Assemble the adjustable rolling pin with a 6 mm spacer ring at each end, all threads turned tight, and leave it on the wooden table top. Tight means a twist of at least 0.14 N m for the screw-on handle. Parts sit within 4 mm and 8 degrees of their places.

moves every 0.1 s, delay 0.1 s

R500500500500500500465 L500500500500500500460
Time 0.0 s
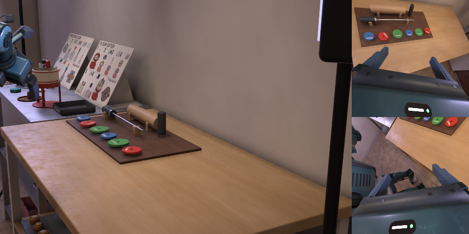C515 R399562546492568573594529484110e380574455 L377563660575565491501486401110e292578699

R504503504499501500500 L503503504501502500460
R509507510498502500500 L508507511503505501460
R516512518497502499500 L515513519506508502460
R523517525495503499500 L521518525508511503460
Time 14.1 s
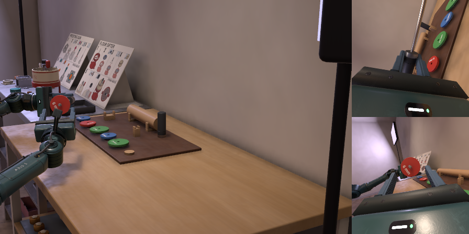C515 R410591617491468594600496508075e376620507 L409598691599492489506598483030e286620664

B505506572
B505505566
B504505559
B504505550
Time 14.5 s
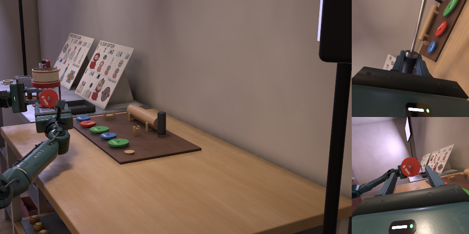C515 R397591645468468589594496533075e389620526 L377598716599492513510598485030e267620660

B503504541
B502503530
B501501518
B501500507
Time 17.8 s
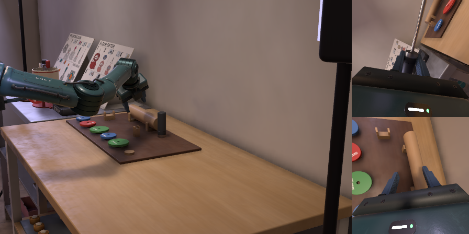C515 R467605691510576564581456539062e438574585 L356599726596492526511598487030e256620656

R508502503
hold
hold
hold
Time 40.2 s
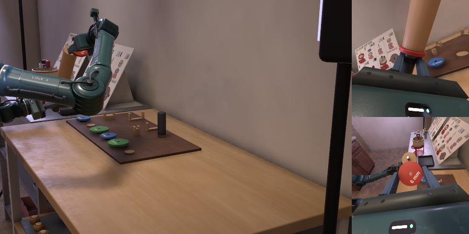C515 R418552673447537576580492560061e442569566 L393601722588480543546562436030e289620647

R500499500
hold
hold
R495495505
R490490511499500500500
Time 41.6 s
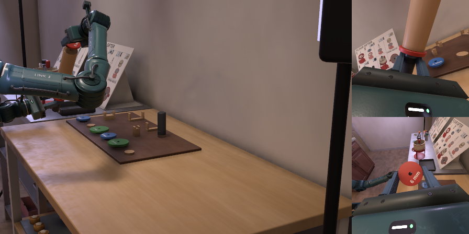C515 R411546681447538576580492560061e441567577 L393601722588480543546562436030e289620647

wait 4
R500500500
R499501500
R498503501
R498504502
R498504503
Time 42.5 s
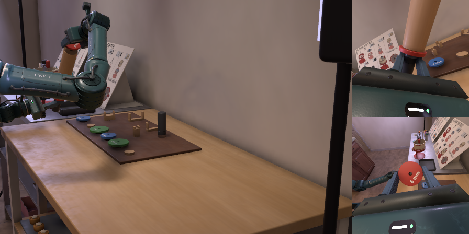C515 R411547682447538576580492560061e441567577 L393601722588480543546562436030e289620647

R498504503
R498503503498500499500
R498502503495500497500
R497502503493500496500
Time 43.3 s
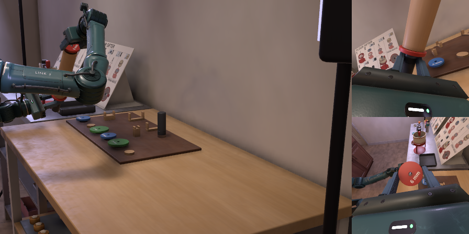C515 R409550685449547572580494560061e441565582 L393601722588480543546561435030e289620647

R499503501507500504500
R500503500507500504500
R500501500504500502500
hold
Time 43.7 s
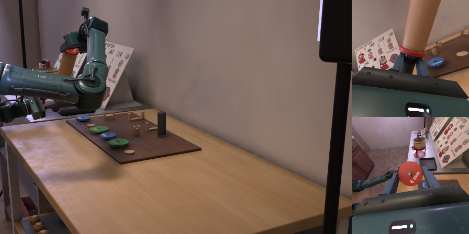C515 R409552685447538576580493560061e441569579 L393601722588480543546562436030e289620647

hold
R500500499
R500500499500500500514
hold
hold
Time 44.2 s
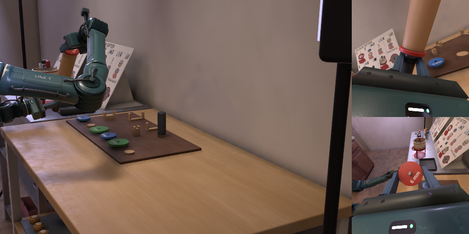C515 R409552685447538576580493560064e440569579 L393601722588480543546562436030e289620647

hold
R501499498
R506496491
R514494483
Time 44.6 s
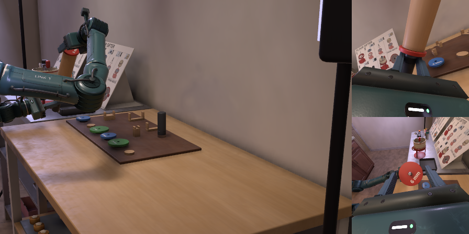C515 R409552685447538576580493560075e441569578 L393601722588480543546562436030e289620647

R527499477498502500500
R537508477495505499500
R543520481493508499500
R544528486492509498471
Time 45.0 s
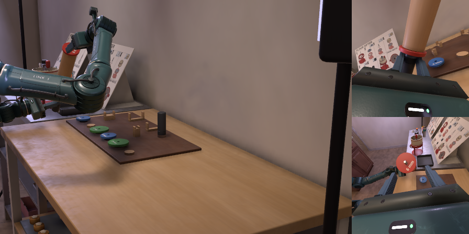C515 R418551677449540576581494558075e442568569 L393601722588480543546562436030e289620647

R545532489491509498500
R545533489491509498500
R545533488492509498500
R545532487492510498500
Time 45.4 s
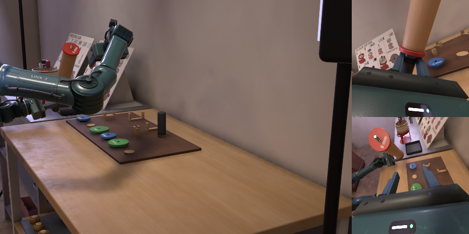C515 R439565670461551576589499546057e442567562 L393601722588480543546562436030e289620647

R545531487492510497500
R545530487492510497500
R545530486493510498500
R545530486493510498500
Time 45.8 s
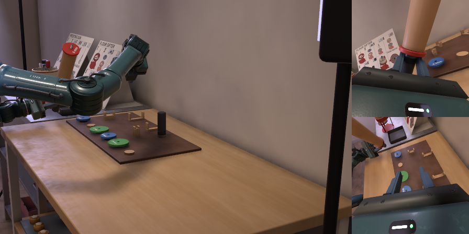C515 R459579664474561575595501533046e442567558 L393601722588480543546562436030e289620647

R545530485493510498500
R544529486493511498500
R542528486493510497500
R538524487494509498500
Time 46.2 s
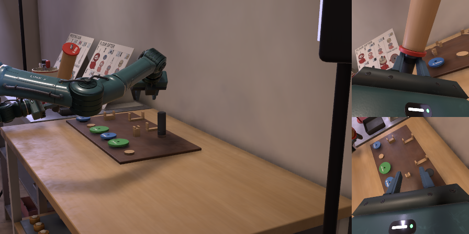C515 R476590658484568571598502520046e442568559 L393601722588480543546562436030e289620647

R529518490496507498500
R518512494498504499500
R509505497499502499500
hold
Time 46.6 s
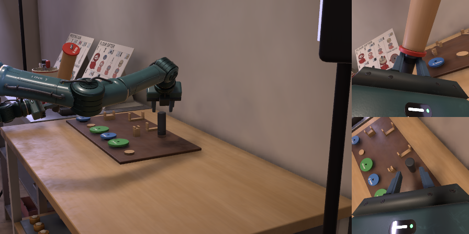C515 R491600653494574567600500508046e442569562 L393601722588480543546562436030e289620647

hold
hold
R500500499
hold
hold
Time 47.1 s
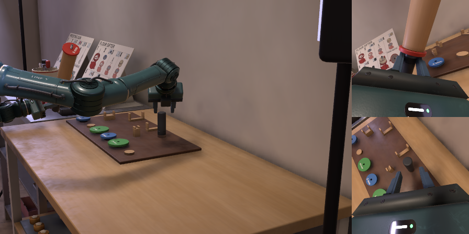C515 R492601652495574567600500507046e442569562 L393601722588480543546562436030e289620647

R499500501
R498504506
R497509512
R496514518
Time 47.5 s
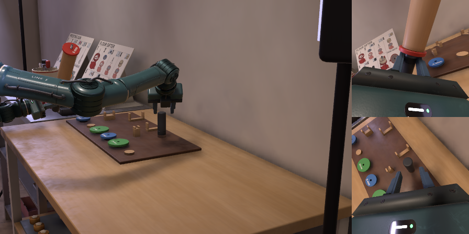C515 R491602653495574567600500507046e442569563 L393601722588480543546562436030e289620647

R495518521
R495520521
R497519519
R499515514
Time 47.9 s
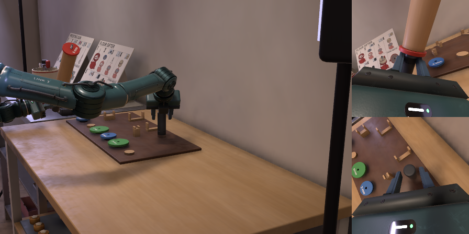C515 R489610663495574567600500507046e441572570 L393601722588480543546562436030e289620647

R499510509
R499505504
hold
hold
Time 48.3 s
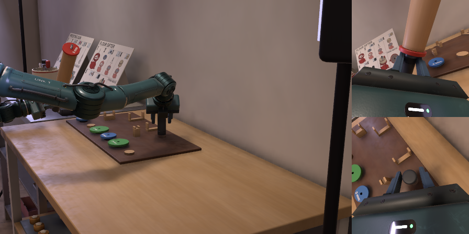C515 R489614666495574567600500507046e440574575 L393601722588480543546562436030e289620647

R500499499500500500472
R500499500
hold
R500500500
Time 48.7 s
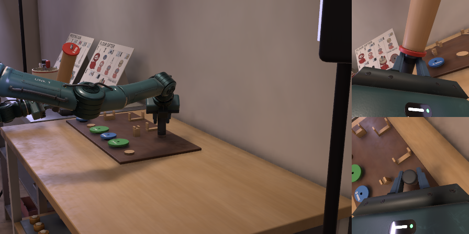C515 R489614666495574567600500507030e440574575 L393601722588480543546562436030e289620647

hold
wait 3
R500489500
R499476500
R492462500502497500500
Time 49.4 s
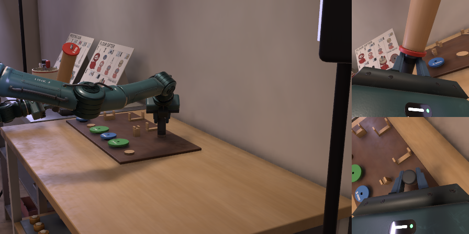C515 R489614666495574567600500507029e440573575 L393601722588480543546562436030e289621647

R482456500505493500500
R472457501508489500500
R465461502511486501500
R461464502512485501500
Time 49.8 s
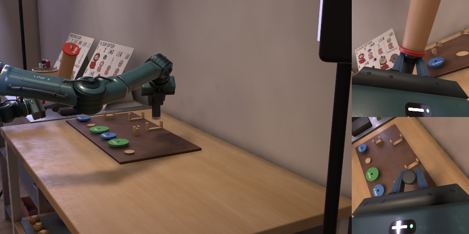C515 R482595667489570571599499516029e442569570 L393601722588480543546562436030e289620647

R461464501511485501500
R461464501511484501500
R461463501512484501500
R461463500512484501500
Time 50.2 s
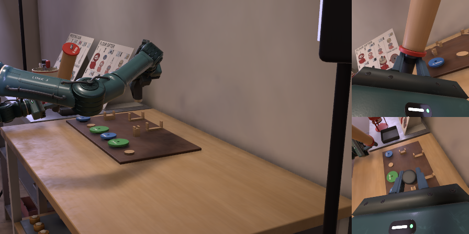C515 R466580668472557577593495538029e442569565 L393601722588480543546562436030e289620647

R462461499511484501500e501495500
R463460499511484501500e501495505
R464459499511485501500
R463459498511484501500
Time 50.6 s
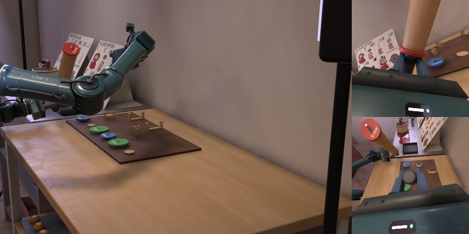C515 R451565668455545577583489555029e442568565 L393601722588480543546562436030e289621647

R464458497511484501500
R464457497511484501500
R465459498511485501500
R466467500510486501500
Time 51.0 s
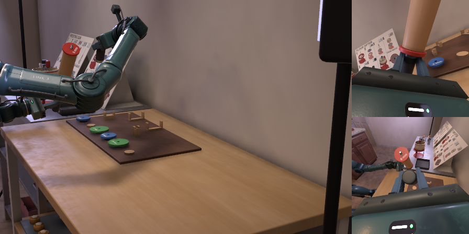C515 R436547668437533571568479570029e442567572 L393601722588480543546562436030e289620647

R469477503509488501500
R478493507505492501500
R487505509
R495507506
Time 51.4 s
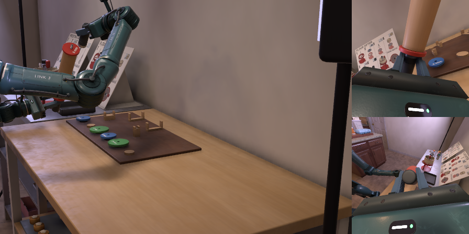C515 R422535669424523561554469578029e441567580 L393601722588480543546562436030e289620647

hold
hold
hold
R500500499501500500500
hold
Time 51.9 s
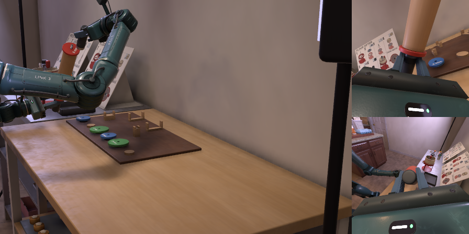C515 R420537671424522560553469579029e440568581 L393601722588480543546562436030e289620647

hold
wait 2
R495496502
R489492504499500500500
R485489505499500499500
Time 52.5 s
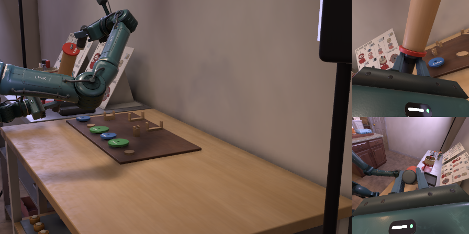C515 R420537671424522561553468579029e440568581 L393601722588480543546562436030e289620647

R486489504
R489494504
R493500504
R496501503
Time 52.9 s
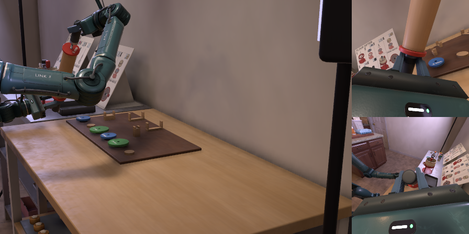C515 R414533674424523560553468579029e440566583 L393601722588480543546562436030e289620647

hold
hold
R500500499
hold
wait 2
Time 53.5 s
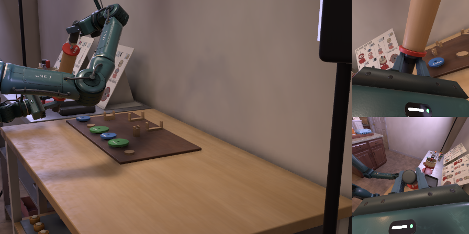C515 R413534675424523560553469579029e440567584 L393601722588480543546562436030e289620647

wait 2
R500501500
R499503501
R498504502
R497504502
R498504502
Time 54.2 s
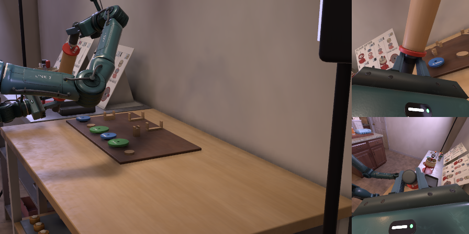C515 R413535675424523560553468579029e440567584 L393601722588480543546562436030e289620647

R498504502
R498504502
R498504503
R498504503
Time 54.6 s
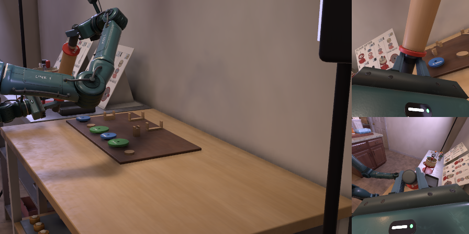C515 R412537676424523560553468579029e439568584 L393601722588480543545562436030e289620647

hold
hold
hold
R499499499499500500500
hold
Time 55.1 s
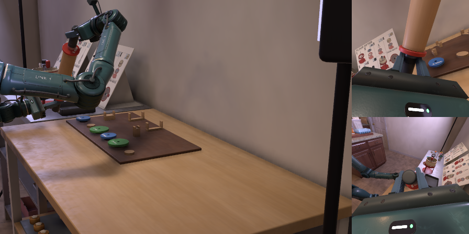C515 R411538677424523560553468579029e439569585 L393601722588480543546562436030e289620647

R500500499499500500517
hold
hold
hold
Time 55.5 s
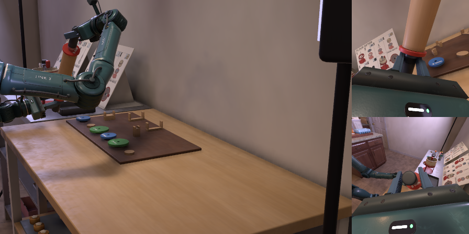C515 R411538677424523560553469579041e439569584 L393601722588480543545562436030e289620647

R499500500499500498500
R500501500498501496500
R500502500496503493500
R501503500493505489500
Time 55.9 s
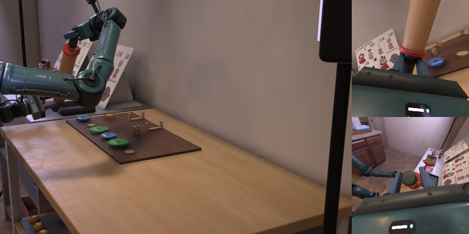C515 R412538677425528561553469579046e439568585 L393601722588480543545562436030e289620647

R501503500492505487500
R501503499492505486500
R502504499491505486500
R502503499491506486500
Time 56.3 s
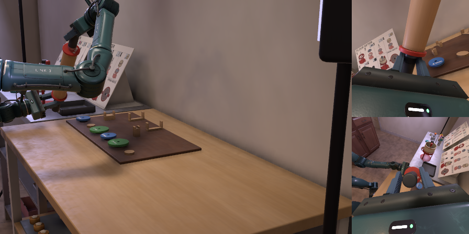C515 R412540677437548561553468579046e440561585 L393601722588480543545562436030e289620647

R502503500491506486500
R502503499491505486500
R503502499492505486500
R502502499493505487500
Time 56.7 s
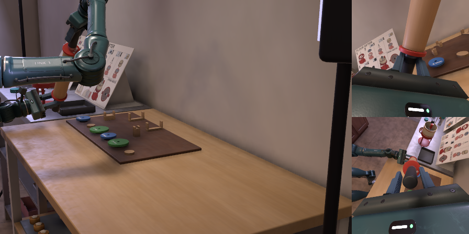C515 R413541677454568557553469579046e440553588 L393601722588480543545562436030e289620647

R501502499494504490500
R501501499495503493500
R501500499500496492500
R500500500506484487500
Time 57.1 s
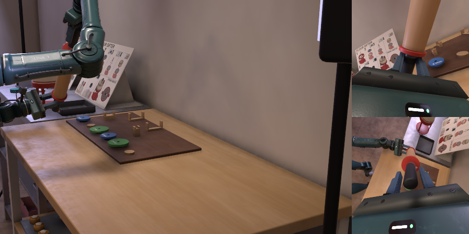C515 R414542677467578553552468579046e439548591 L393601722588480543545562436030e289620647

R500500500511474482500
R500500500514468478500
R500500499515464476500
R499499499516463475500
